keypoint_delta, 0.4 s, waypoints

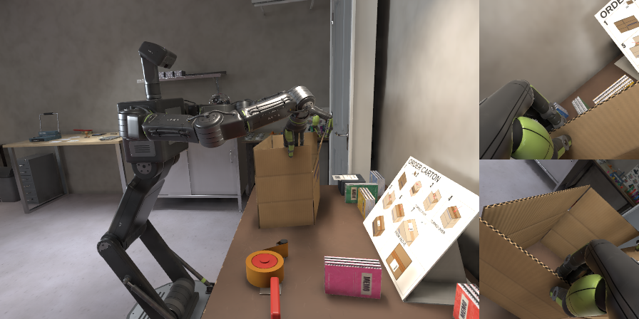R 168 233 1006, 0 100 0, -7 0 100, 0, tips 15 46 123, 20 58 125, 5 58 123, -12 57 120, -28 57 109. L 359 215 1243, 10 99 -4, -95 10 28, 0, tips 15 -34 122, 21 -46 124, 4 -47 125, -13 -49 123, -28 -49 109. Base. Camera 528, -2 23 97, 100 7 0

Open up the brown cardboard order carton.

R516513496497499495502500504t502533481i499474486m500496498r501494498l500500500 L490511496501499501502499505t503467484i497524485m503518487r501506497l502501499 B500500500
